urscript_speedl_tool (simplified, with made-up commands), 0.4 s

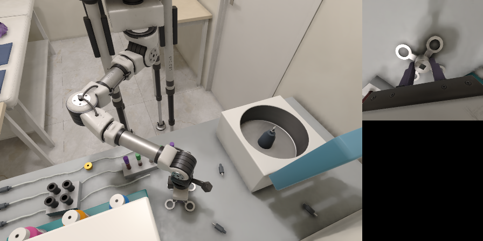R 19 751 268, 0 100 0, -8 0 -100, 38. Base. Camera 775, 2 77 64, 100 -3 0

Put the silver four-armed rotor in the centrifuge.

speedl(in_tool([0.001, 0.000, -0.046, 0.00, 0.00, 0.00]), a=5)
rq_move(193)
set_base([0.000, 0.000, 0.000])
